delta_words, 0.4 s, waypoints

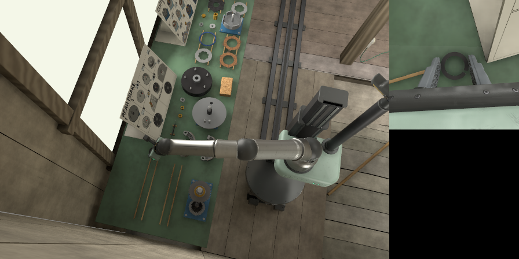R -241 1520 463, -41 89 19, 42 0 91, 46. Base. Camera 2363, -1 93 36, 100 2 0

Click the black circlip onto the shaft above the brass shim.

R right 80 up 109 near 77 ccw 14 close 10 B500500500
